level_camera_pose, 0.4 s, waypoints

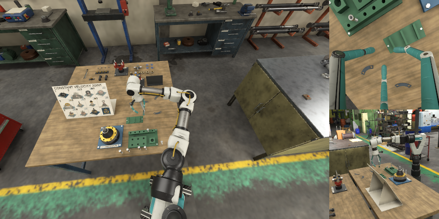R -192 872 558, 5 99 -15, -60 14 79, 54, tips 0 -34 199, 29 17 200, -29 17 199. Base. Head -76 56. Camera 987, 0 83 55, 100 0 0
R452718390505599485440514579054t500500500i500500500m500500500 B500500500 E500500

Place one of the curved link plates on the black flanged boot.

R482736402507598481471520593055
